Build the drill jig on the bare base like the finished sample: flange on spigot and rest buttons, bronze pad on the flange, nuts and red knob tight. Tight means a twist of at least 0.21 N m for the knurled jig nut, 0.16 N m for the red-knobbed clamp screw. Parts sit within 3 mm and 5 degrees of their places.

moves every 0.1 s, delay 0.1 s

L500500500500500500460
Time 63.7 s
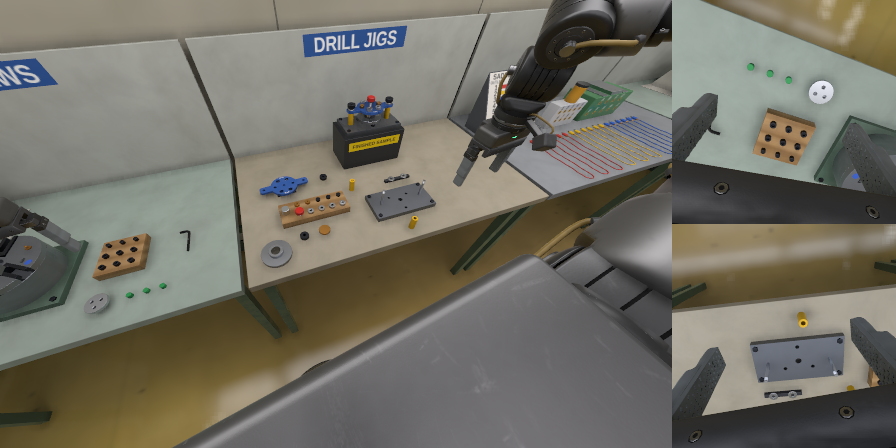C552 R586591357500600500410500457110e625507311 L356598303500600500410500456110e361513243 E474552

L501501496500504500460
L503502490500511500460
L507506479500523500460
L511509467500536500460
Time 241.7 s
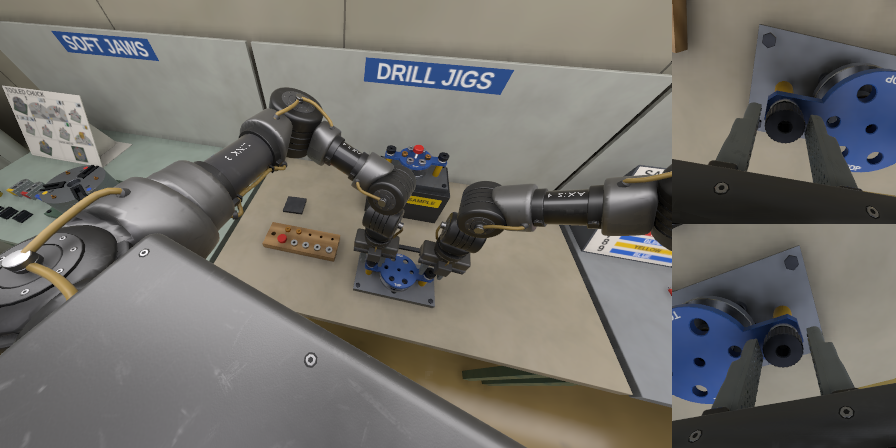C554 R569655316501600500597499477040e606546288 L527655326500600500599500485040e480561354 E528554

R500500499500442500500e503503498 L500500499500439500500e500498500
R500499500500442500500 L500499500499439500500e501496500
R500500500500443500500e502502499 L500499500499439500500
R500500500500443500500e502502499 L500500499499439500500e500500500
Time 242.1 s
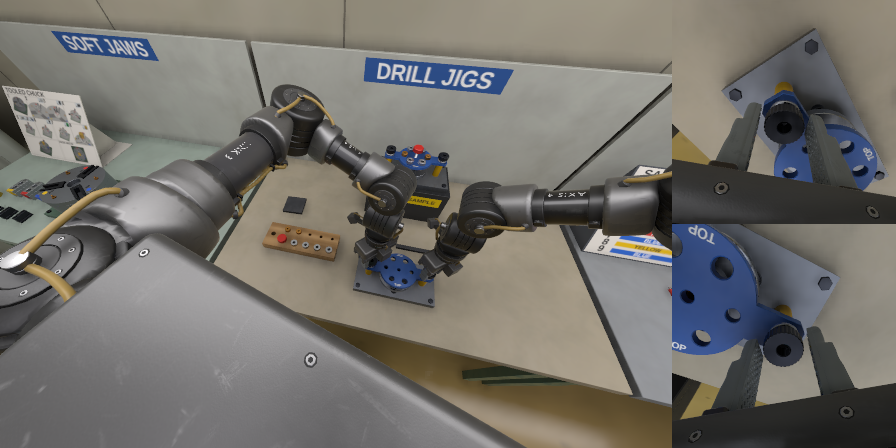C554 R569655316501600500586499551040e606545288 L527655326500600500579500561040e480560353 E528554

R500500500500443500500 L500500500500438501500e500501500
R500500500500443500500e502501499 L500500500500439501500e500502500
R500500500500445500500 L500500500500442500500
R500500500500463500500 L500500500500461500500
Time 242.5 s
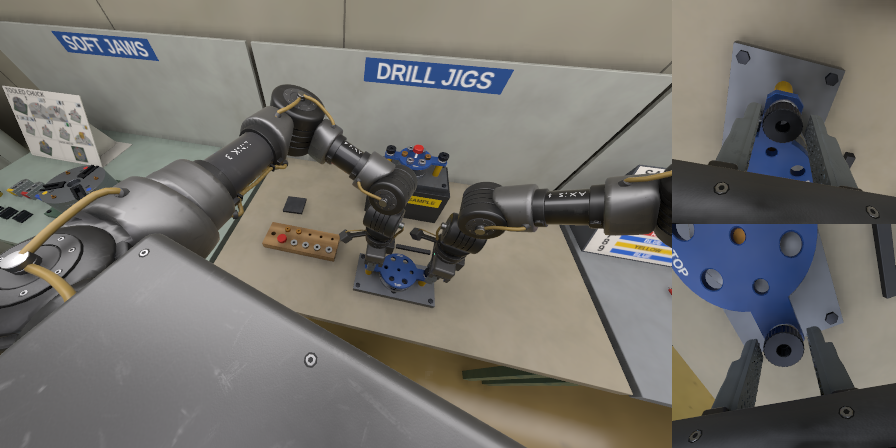C554 R569655316500600501528499596040e606545288 L527655326500600500511500599040e480560353 E528554

R500499500500483500500 L500500500500482500500
hold
hold
R500500500
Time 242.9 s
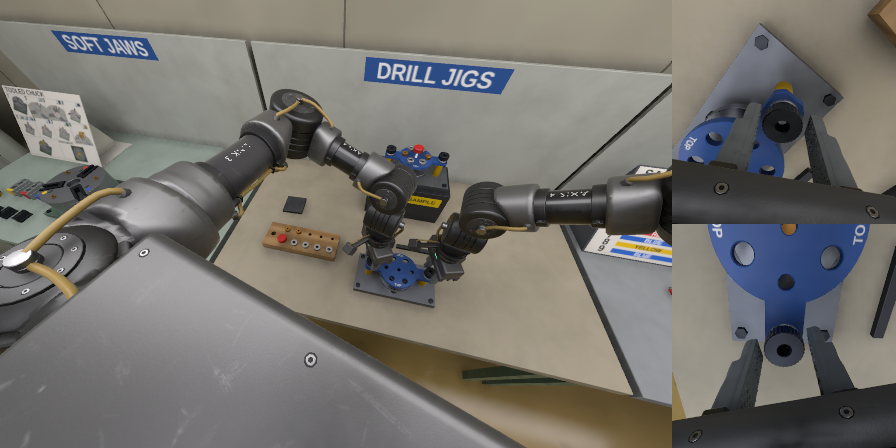C554 R569655316500600501496499600040e606545288 L527655326500600500476500597040e480562354 E528554

R500500500500500500460 L500500500500500500460
hold
hold
R500500500
hold
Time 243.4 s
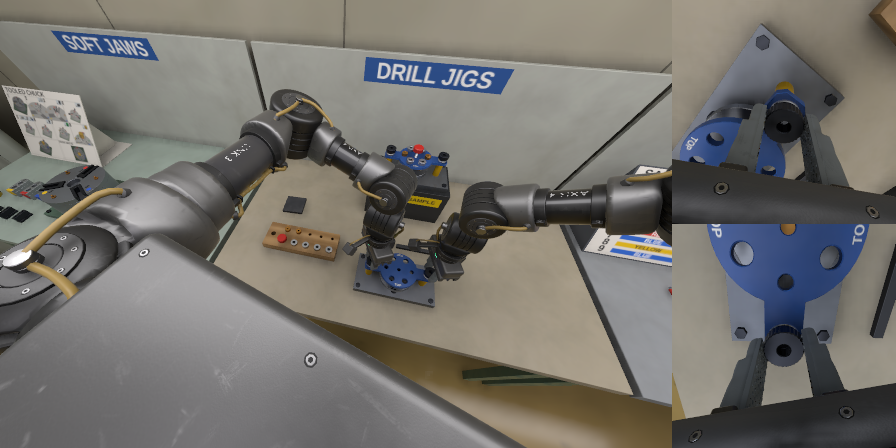C554 R569655316500600501496499600031e606545288 L527655326500600500476500597031e480562354 E528554

hold
R500500499500511500500 L499499500500512500500
R500500499500532500500 L499500500500533500500e502492500
R500500499500549500500 L499500500500552500500
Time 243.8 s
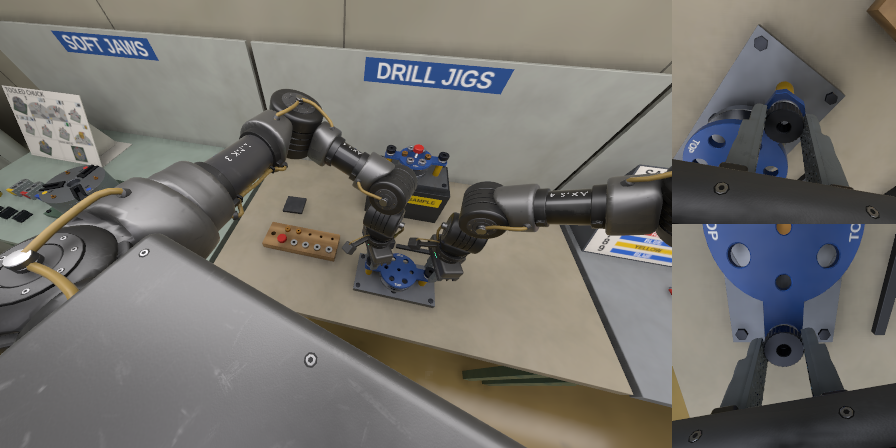C554 R569655316500600501504499600031e606545287 L527655325500600500485500599031e480562353 E528554

R500500500500557500500 L499500500500560500500
R500500500500557500500 L499500500501562500500
R500500500500557500500 L499500500501561500500e505487499
R500500500500557500500 L499500500501561500500
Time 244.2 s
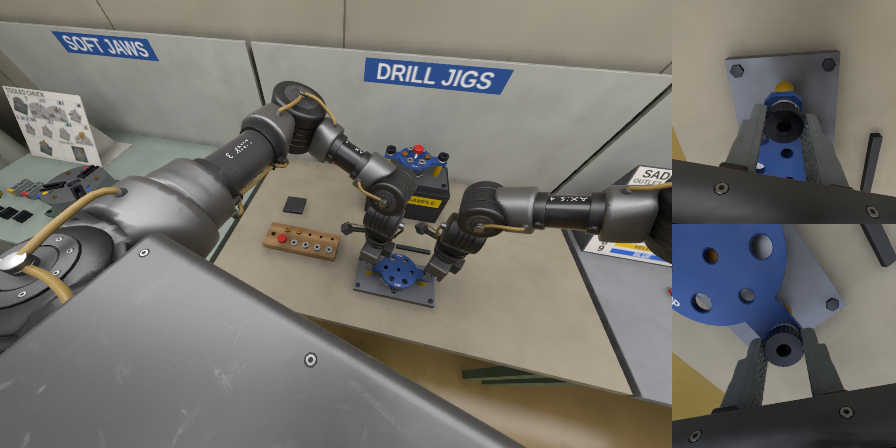C554 R569655316501600500570499572031e608550286 L527655326500600500558500581031e481559353 E528554

R500500500500558500500 L499500500500562500500
R501500500500558500500 L499500500500562499500
R501500500500558500500e505511496 L499500500500562499500e505487499
R501500500500558500500 L499500500501561499500
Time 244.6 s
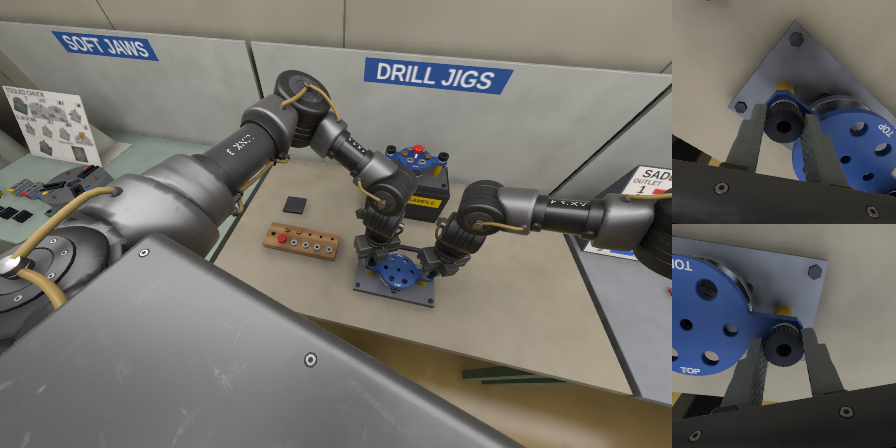C554 R569655316501600500600499505031e610555285 L527655326500600500599500515031e483554353 E528554

R501500500500558500500 L499500500501562500500
R501500500500558500500 L499500500501561500500
R501500500501558500500 L499500500500561500500e506487497
R501500500501558500500e503501498 L499500500500561500500
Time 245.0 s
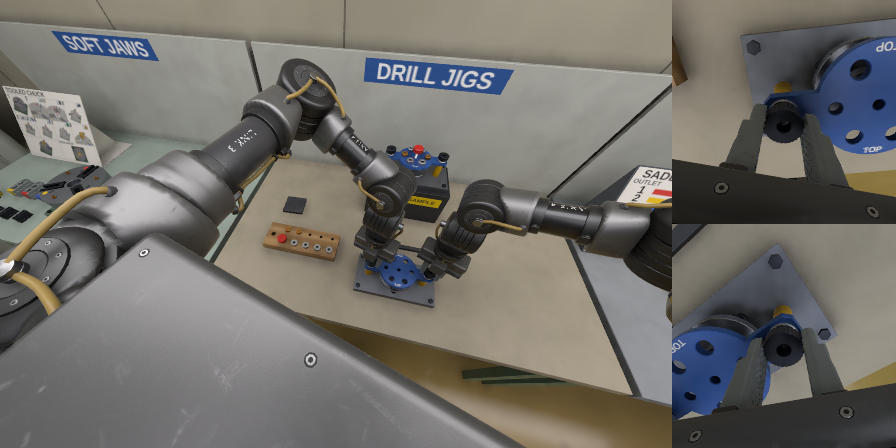C554 R569656316500600499576499435031e612560284 L527656326500600500579500439031e485550352 E528554

R501500500500557500500 L499500500500561500500e502494499
R501500500500558500500e500500500 L499500500501562500500
R501500499500558500500e501499499 L499500500501562500500e501498499
R502500499500558500500 L499500500500561500500e498503501
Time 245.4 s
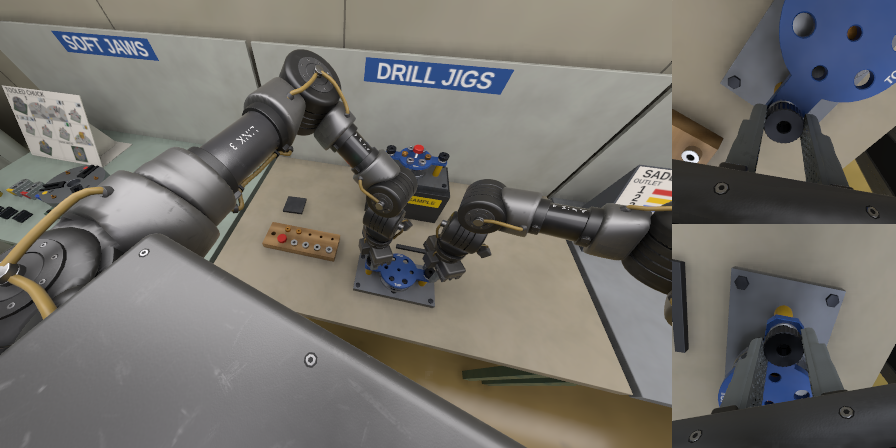C554 R569656316500600500510500401031e613562283 L527656325500600500511500401031e487547351 E528554

R502500499500558500500e502499499 L499500500500561500500
R502500499500558500500e502498499 L499500500501561500500
R501500499500557500500 L499500500501562500500e499499501
R501500499500557500500e500499500 L499500500501561500500
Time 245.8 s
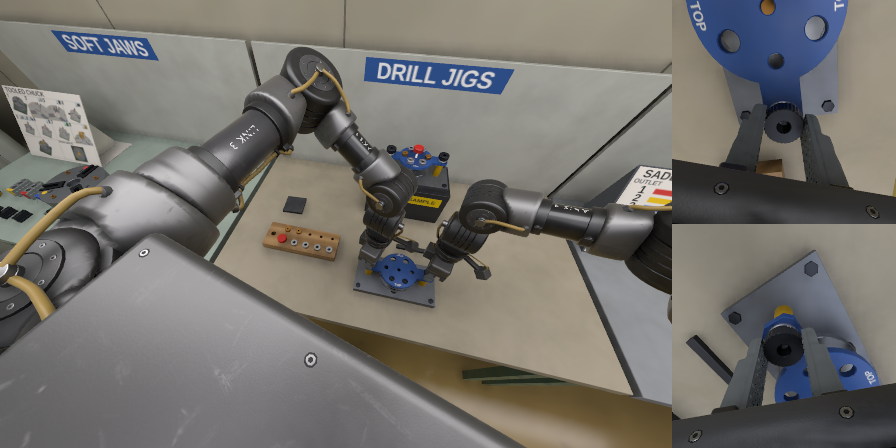C554 R569655316499600500439500421031e613561283 L527655326500600500436500423031e488546351 E528554

R501500499499558500500e500499500 L499500500500562500500e498503501
R501500499499558500500 L499500500500561500500e497501502
R501500499499557500500 L499499500500561500500
R501500499500546500510 L499499500500549499510
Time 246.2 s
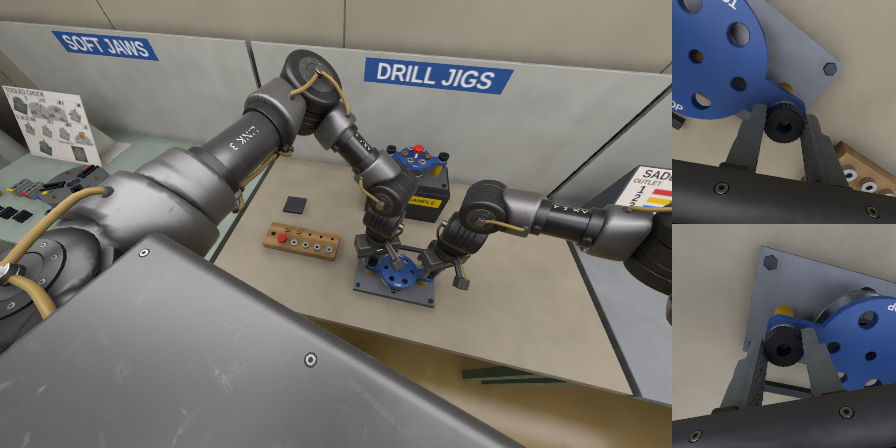C554 R569655316499600500401500484031e613562283 L527656326500600500400500492031e487547351 E528554

R501500498500527500509 L499499500500529499509
hold
hold
hold
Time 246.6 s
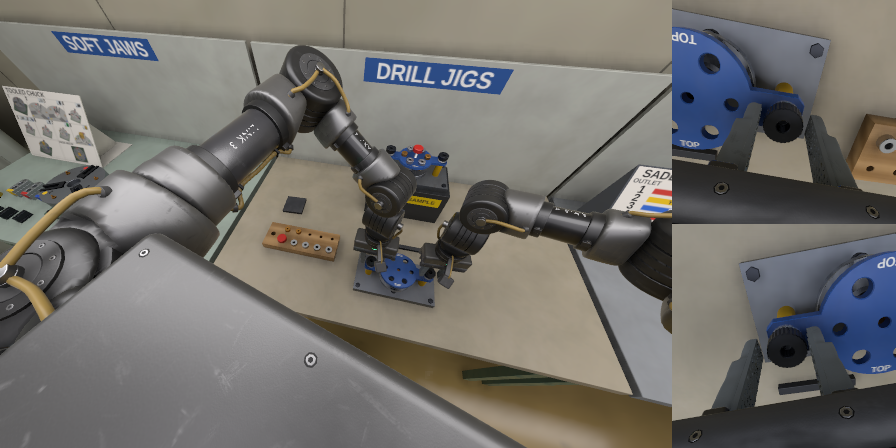C554 R569656316500600500401500517040e614564282 L527655326500600500404500527040e487546351 E528554

hold
R500500500500489500500 L501500500500488500500
R500500500500469500500e499491502 L501500500500467500500
R499500500500451500500 L500500500500448501500
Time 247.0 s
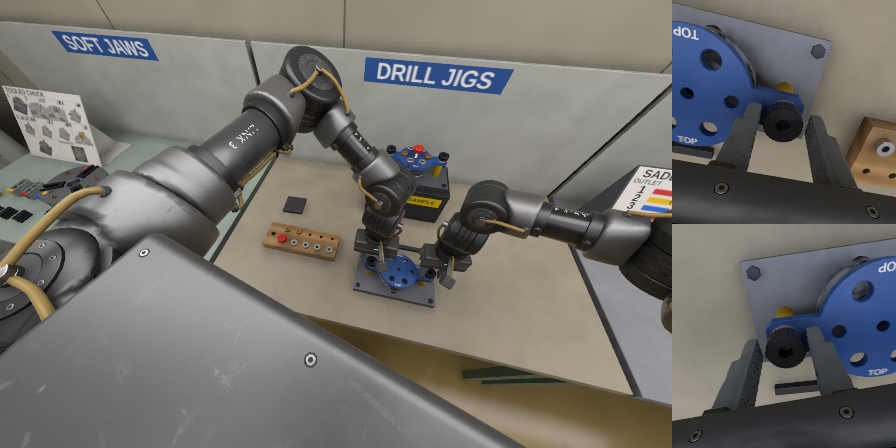C554 R569656316500600500400500509040e614564282 L527655326500600500402500518040e487546351 E528554

R499499500500443500500 L499500500500440500500
R499500500500442500500 L500500500500438500500
R500499500500442500500e495486505 L500500500500438500500
R501500499500443500500 L500500500500439500500
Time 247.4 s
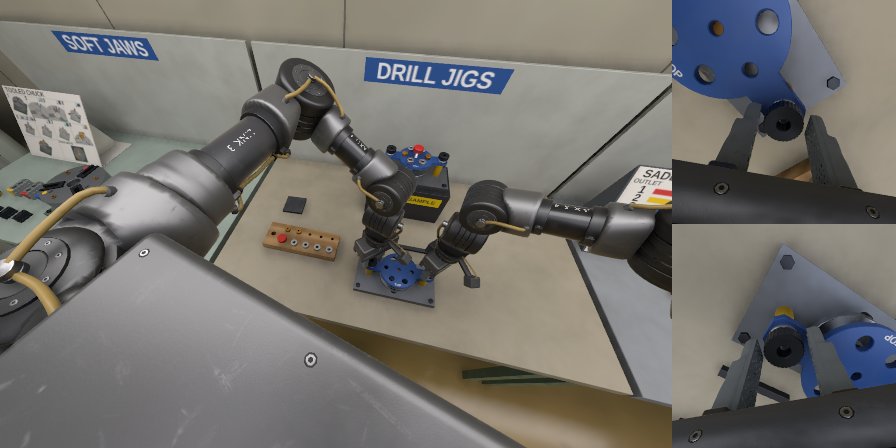C554 R569656316499600500420500440040e613560283 L527655326500600500417500445040e485550352 E528554

R501499500500443500500 L500500500500439500500
R500500500500443500500 L500500500500439500500e497510501
R499500500500442500500 L500500500500439500500
R500500500500442500500e493485506 L500500500500439500500
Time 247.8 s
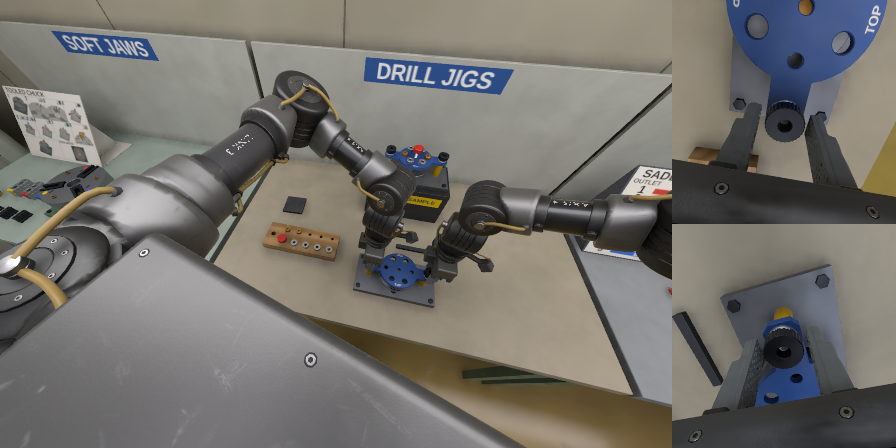C554 R569656316500600499482499402040e611555285 L527655326500600500482500402040e482555353 E528554

R500500500500443500500 L500500499500439500500
R500499500500443500500 L500500500500438500500
R500500500500443500500 L500500500499438500500
R500499500500442500500e491485504 L500500500499438500500e495508501
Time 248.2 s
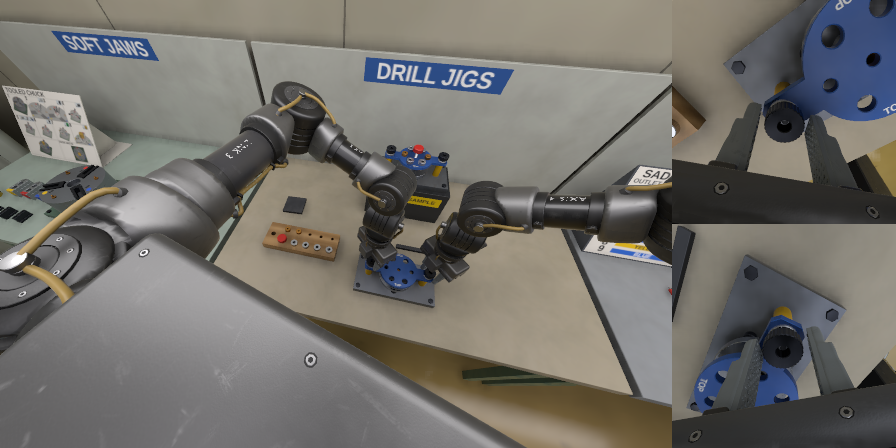C554 R569656316500600499554499416040e608550286 L527655326500600500558500419040e481559353 E528554

R500500500500442500500 L499500500500439500500e499503500
R500499500500443500500e496494502 L500500500500439500500e503497499
R500500499500443500500 L500500500500439500500
R500500500500443500500e504503498 L501500499500439500500e500500500
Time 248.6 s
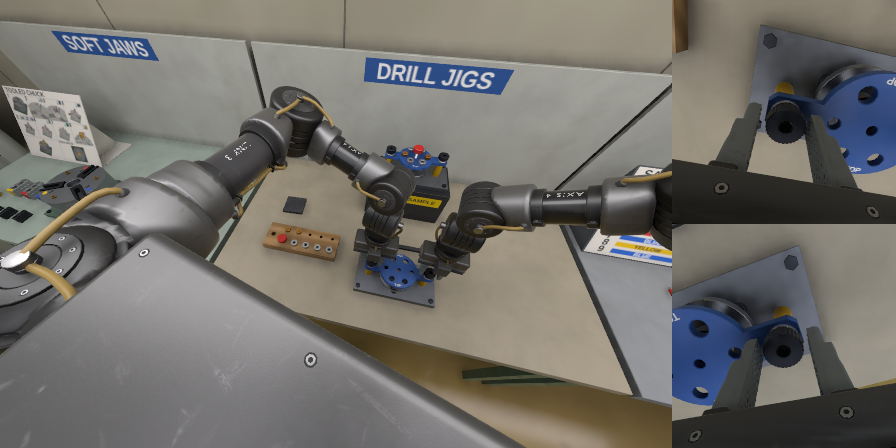C554 R569656316501600499597499476040e606546288 L527656326500600500599500486040e480561354 E528554

R501500500500443500500 L500500499500439501500e503498499
R500500500500443500500e502502499 L500500500500439501500
R500500500500442500500 L500499500499438500500e499502500
R499500500500442500500e502501499 L500500500500438500500e501497500
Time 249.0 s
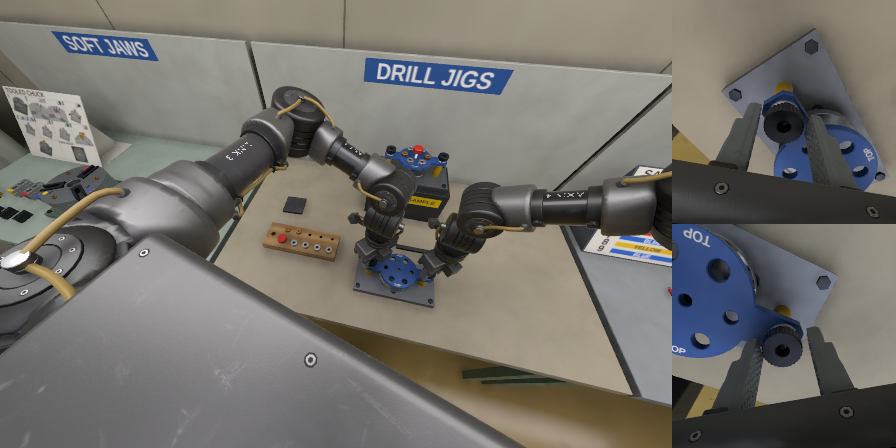C554 R569656316501600500587499549040e606546288 L527656326500600500579500561040e480561353 E528554

R500499501500442500500e502500499 L499500500500438500500
R500500500500443500500e504503498 L500500500500439500500e499503500
R501500500500443500500e502501499 L500499499499439500500e498498501
R500500500500454500500 L500499500500451500500
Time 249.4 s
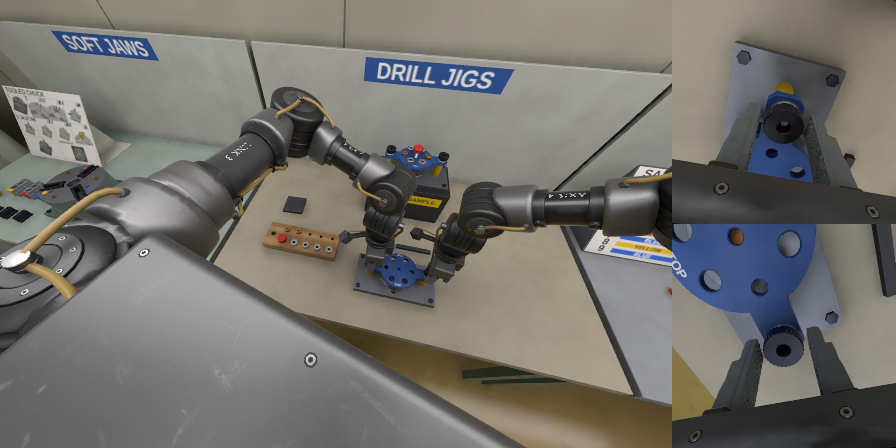C554 R569656316500600501530499595040e606546288 L527655326500600500510500599040e480561354 E528554

R499500500500474500500 L499500500500472500500
R499500499500491500500
L500500500
hold
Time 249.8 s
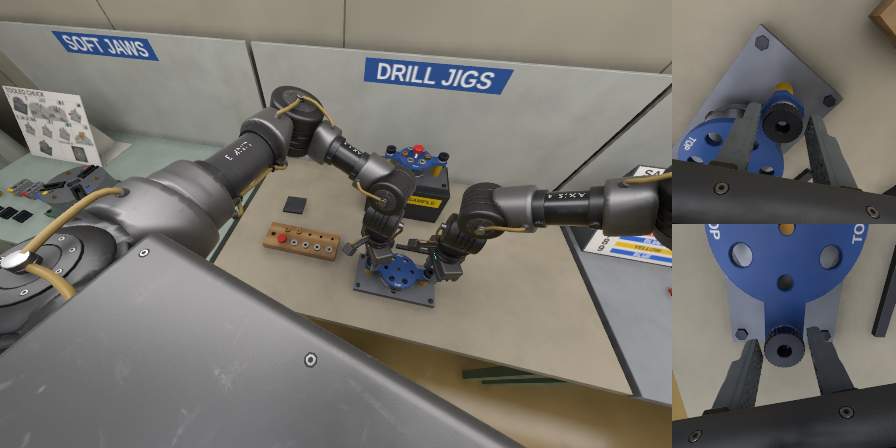C554 R569656316500600501498499600040e606546288 L527655326500600500475500597040e480561354 E528554

R501500500
hold
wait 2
R501499500
hold
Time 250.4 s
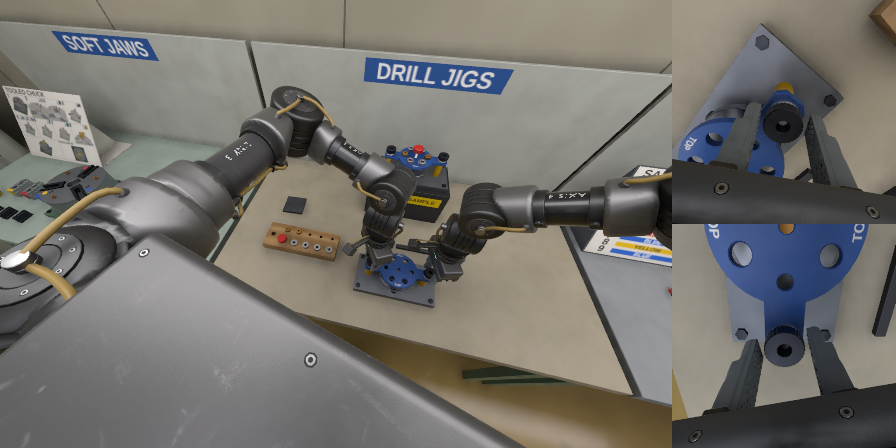C554 R569656316500600501498499600040e606546288 L527656326500600500476500597040e480561354 E528554

hold
R500500500
R499500500500500500460 L500500500500500500460
hold
hold
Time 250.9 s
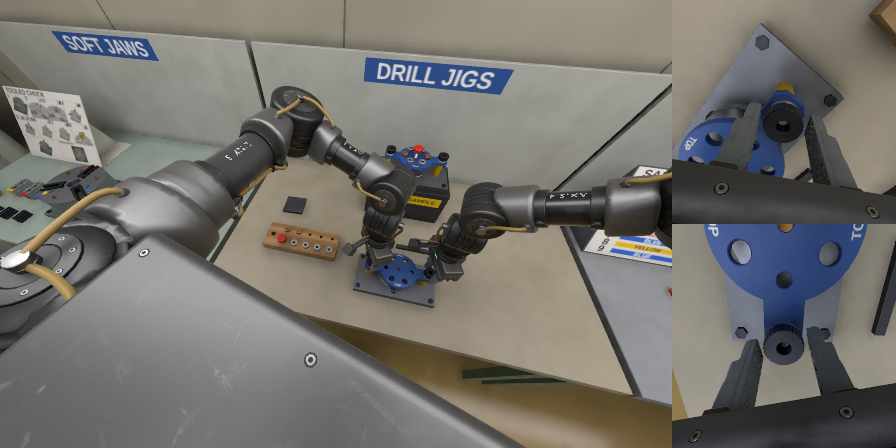C554 R569656316500600501498499600035e606546287 L527656326500600500476500597040e480561354 E528554

hold
R500500500500503500500 L500500500500503500500
R500500500500519500500 L500500500500521500500e504493499
R500500500500538500500 L500500500500541500500
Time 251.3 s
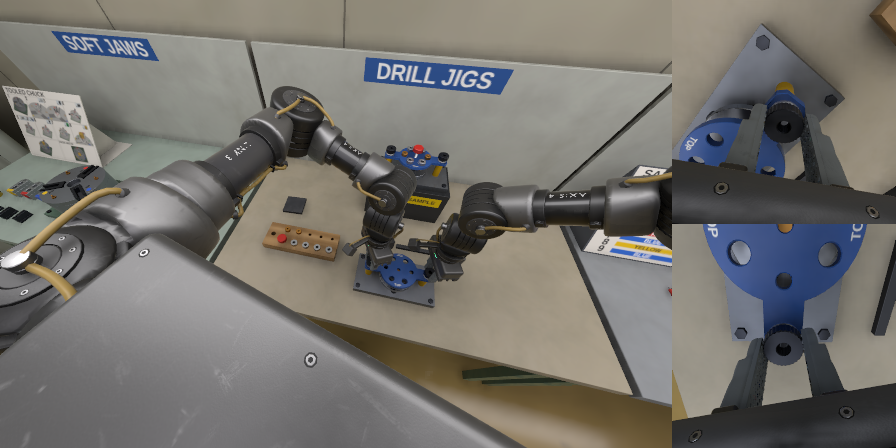C554 R569656316500600501499499600031e606546288 L527656326500600500477500597031e480561354 E528554

R500500500500551500500 L500500500500555500500
R500500500500554501500 L500500500501558500500
R500500500500555501500 L500500500501559500500e507488498
R500500501500554500500 L500500500501558500500
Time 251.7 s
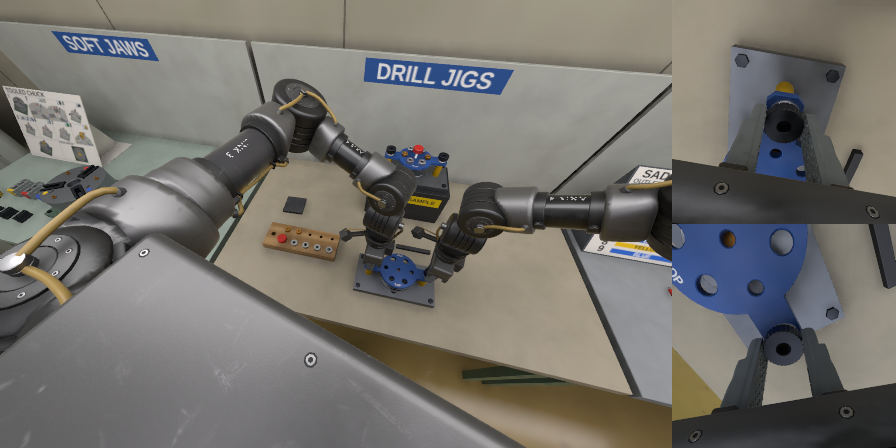C554 R569656316501600500553499585031e608550286 L527656326500600500537500593031e482557353 E528554

R500500501500554500500 L500500500501558500500
R501500501500555500500 L500500500500559500500e506489498
R501500501500555500500e504510497 L500500500500559499500
R501500501500555500500 L500500500500559499500
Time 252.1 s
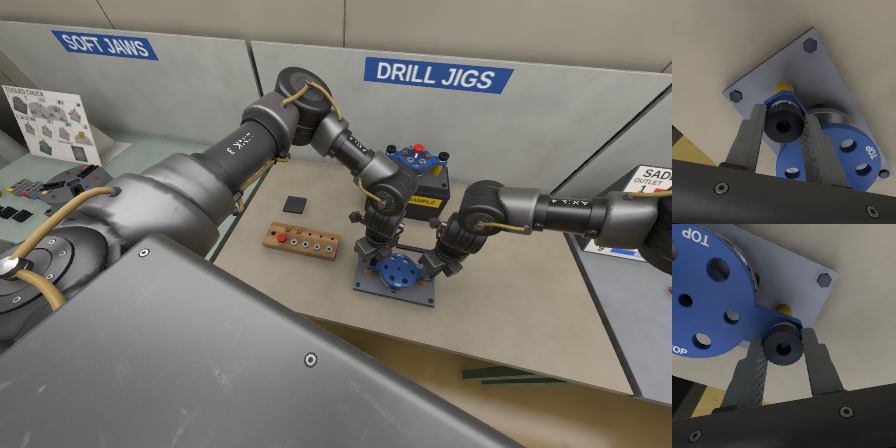C554 R569655315500600500596500530031e611554285 L527655326500600500591500541031e484553352 E528554

R502500501500554500500 L499500500500559499500
R502500501501554500500 L499500500500558500500e506488497
R502500501501555500500 L499500500501559500500
R503500501500554499500 L499500500501558500500e504493498
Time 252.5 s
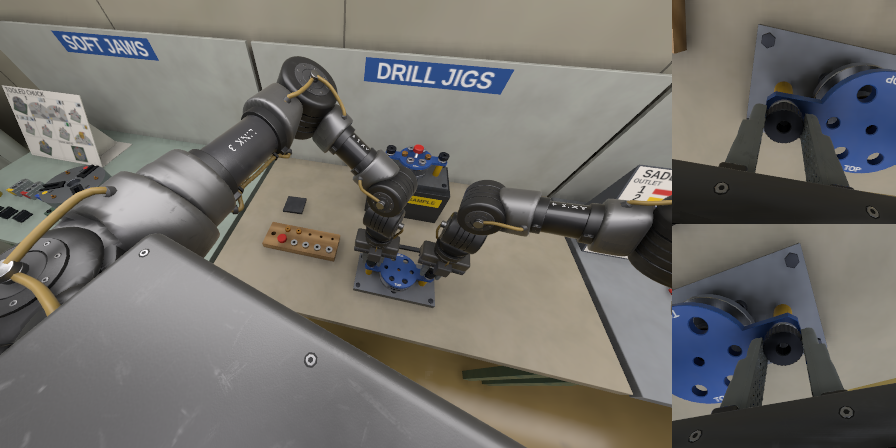C554 R569656315500600499592500460031e612559284 L527656326500600500594500466031e486549351 E528554

R503500501500554499500e500502500 L499500500500558500500e500499501
R503500501500555499500e500499500 L499500500500559500500
R503500500500555499500 L499500500500559500500e498501501
R503500500500555499500e502498499 L499500500500559500500
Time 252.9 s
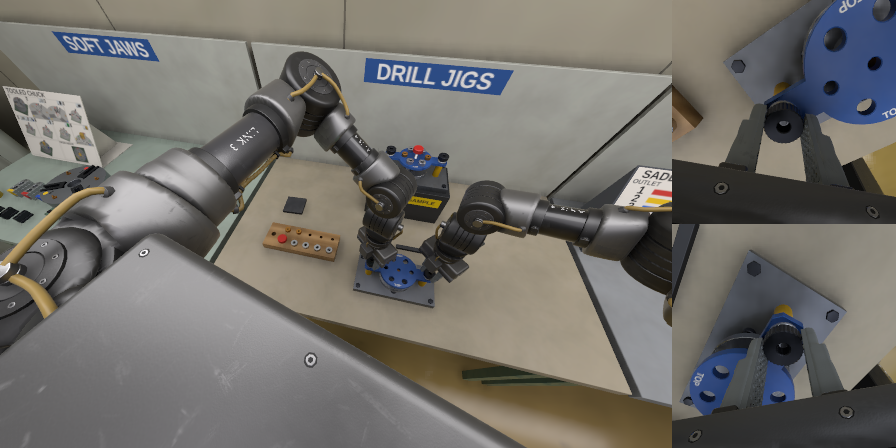C554 R569656316500600499543500410031e613562283 L527656326500600500544500410031e487547351 E528554

R504500500500554499500 L499500500500558500500e501499499
R504500499500555499500e501501499 L499500500500559500500e498502501
R504500499500555499500e500499500 L499500500501558500500
R503500499499555499500e501498500 L499500500501558500500e500501502
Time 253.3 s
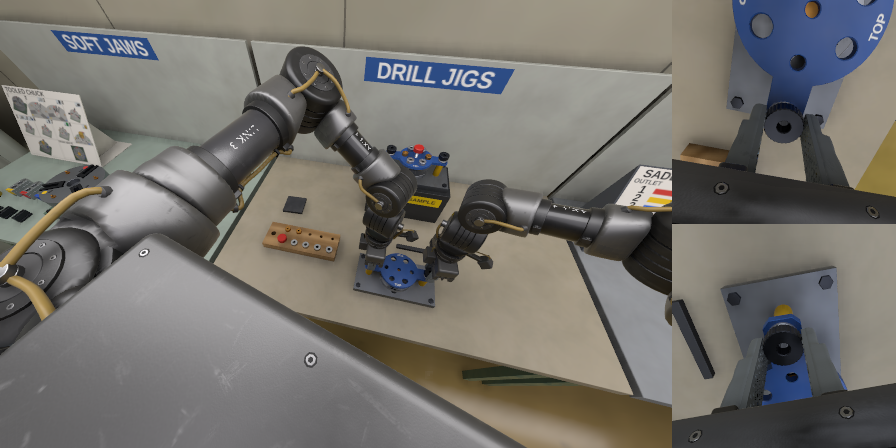C554 R569656316499600500474500404031e613562283 L527656325501600500469500405031e487546351 E528554

R503500499499554500500e501499500 L499500500501559500500e498503502
R503500498499551500500e501497500 L499500500501555500500
R503500498499535500500 L500500500500538500500
R502500498500517499500
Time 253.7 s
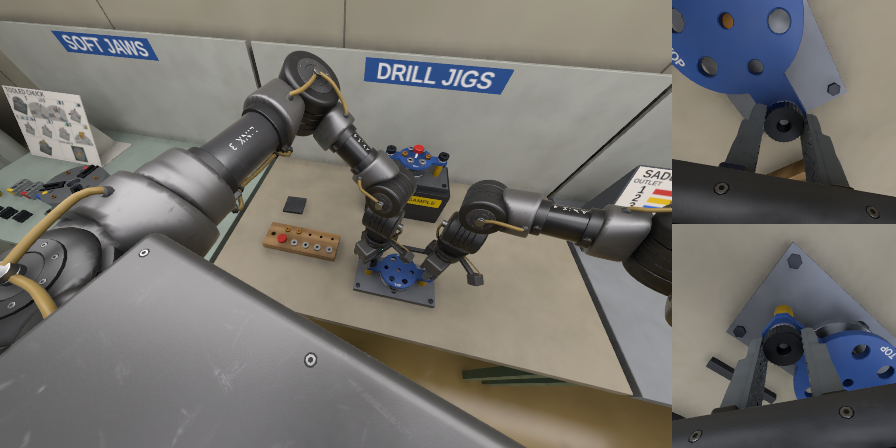C554 R569656316499600500418499443031e613562283 L527656326500600500413500451031e487547351 E528554

L500500499500505501500
hold
hold
R502500499499515500500 L500500499500501500500
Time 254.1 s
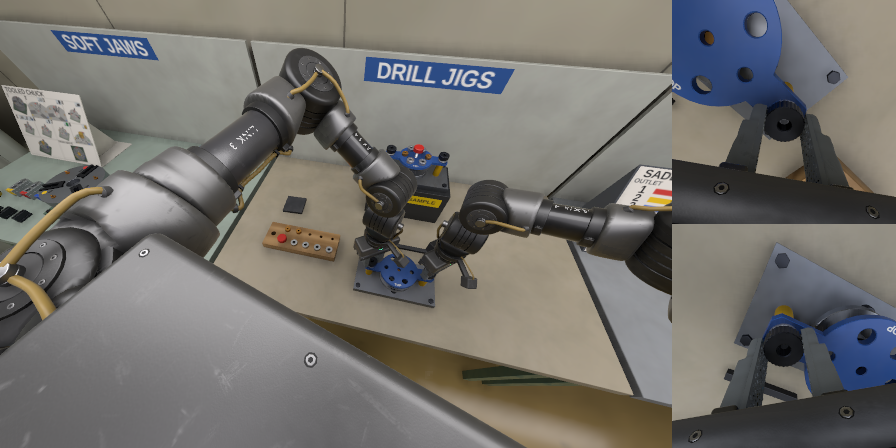C554 R569656316499600500410499456031e613561283 L527656326500600500406500465031e487546351 E528554

R502500499499528500500
R502500499500526500500
hold
hold
